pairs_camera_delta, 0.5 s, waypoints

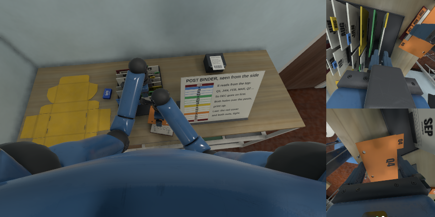R -15 43 810, -1 40 92, 13 -91 40, 89. L -99 -82 823, 3 41 91, 16 90 -41, 15. Base. Head 0 66. Camera 855, 0 -41 -91

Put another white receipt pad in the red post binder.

R: position x=+9 y=+19 z=-9 rotation rx=-0.7 ry=+1.9 rz=+1.9 grip=-10 | L: position x=+1 y=+3 z=+15 rotation rx=+0.3 ry=-1.0 rz=+1.1 | base forward=+0 left=+0 turn_left=+0.0
